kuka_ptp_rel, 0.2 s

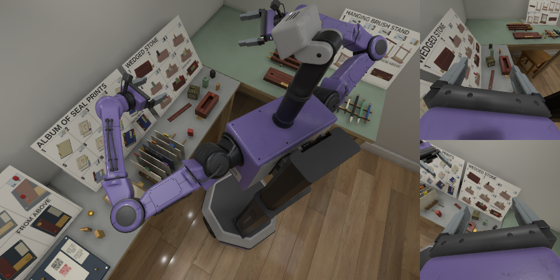R joints 150 74 69 134 90 48 -13, 435 -109 405, 65 66 -38, 75 -51 42, 94. L joints 139 103 56 119 -21 -70 137, 448 279 273, 38 -85 -37, -92 -35 -15, 94. Torso joints 656. Base. Camera -162 435 949, 39 -29 -87, -52 -85 5

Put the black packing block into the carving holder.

R: PTP_REL {A1 -0.01, A2 0.06, A3 -0.01, A4 0.00, A5 0.03, A6 0.01, A7 -0.07}
SET_base({forward -0.1, left 0.0, turn_left 6.03})
